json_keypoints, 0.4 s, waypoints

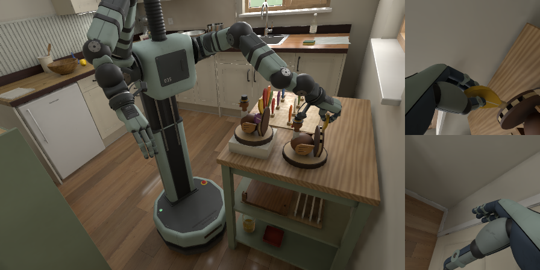R 453 -296 354, 0 0 -100, 100 0 0, 81, tips 13 -10 103, 18 89 104, 3 90 105, -11 90 102. L 646 319 244, -22 40 -89, -83 -56 -5, 3, tips 12 -31 105, 20 -46 106, 5 -47 106, -8 -36 47. Base. Camera 977 -443 699, -71 45 -55, 60 79 -11
{"right": {"points": [452.8, -296.1, 474.4, 402.3, -296.0, 354.5, 502.9, -296.0, 354.3], "thumb": [12.5, -10.3, 103.3], "index": [17.7, 89.0, 104.3], "middle": [3.3, 89.6, 105.3], "ring": [-10.5, 89.9, 102.2]}, "left": {"points": [672.3, 271.1, 350.7, 636.2, 312.7, 243.5, 655.2, 325.6, 244.5], "thumb": [12.3, -30.6, 105.0], "index": [20.0, -45.9, 105.8], "middle": [4.8, -46.5, 105.7], "ring": [-8.2, -35.8, 47.2]}, "base": [0.0, 0.0, 0.000]}

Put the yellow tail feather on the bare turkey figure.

{"right": {"points": [452.8, -296.0, 474.5, 402.2, -295.9, 354.6, 502.8, -295.9, 354.3]}, "left": {"points": [672.5, 277.5, 342.2, 635.2, 317.3, 234.9, 651.3, 329.1, 235.5], "thumb": [14.9, -46.5, 99.1], "index": [18.1, -37.8, 102.6], "middle": [5.2, -38.3, 101.7], "ring": [-8.2, -35.4, 47.1]}, "base": [0.0, 0.1, 0.000]}
